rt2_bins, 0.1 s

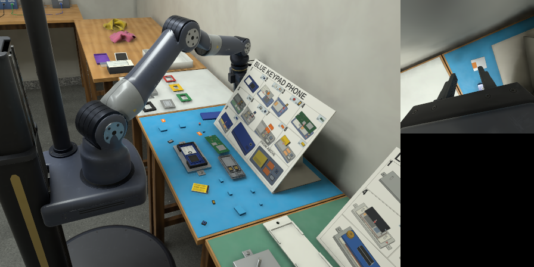R 661 254 864, 13 -1 -99, -9 -100 0, 52. Base. Camera -4 -788 1460, 36 76 -55, 92 -39 7

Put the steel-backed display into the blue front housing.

0 129 128 127 128 128 128 135 128 128 128
